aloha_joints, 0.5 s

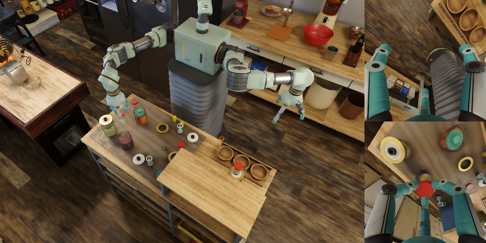R joints 93 18 -75 65 134 -132 -15, 608 -129 242, 0 1 -100, -35 94 1, 31, tips 0 -23 145, 19 12 145, -22 12 145. L joints 116 20 77 114 -82 -101 60, 164 586 281, 0 0 -100, 96 -27 0, 142, tips 0 82 147, 71 -41 147, -71 -41 147. Torso joints 382. Base. Camera 1094 626 1221, -50 -36 -79, -57 82 -1
[2.018, 0.356, 1.336, 1.983, -1.428, -1.770, 1.051, 1.00, 0.000, 0.082, 0.147, 0.071, -0.041, 0.147, -0.071, -0.041, 0.147, 1.617, 0.322, -1.313, 1.131, 2.345, -2.311, -0.270, 0.22, 0.000, -0.023, 0.145, 0.019, 0.012, 0.145, -0.022, 0.012, 0.145, 0.382, 0.000, 0.000, 0.000]

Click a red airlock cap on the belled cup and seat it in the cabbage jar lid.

[2.017, 0.358, 1.339, 1.982, -1.427, -1.769, 1.051, 1.00, 0.000, 0.082, 0.147, 0.071, -0.041, 0.147, -0.071, -0.041, 0.147, 1.567, 0.414, -1.158, 0.965, 2.266, -2.442, -0.684, 0.11, 0.000, 0.003, 0.132, -0.012, -0.008, 0.123, 0.012, -0.006, 0.124, 0.383, 0.000, 0.000, 0.000]
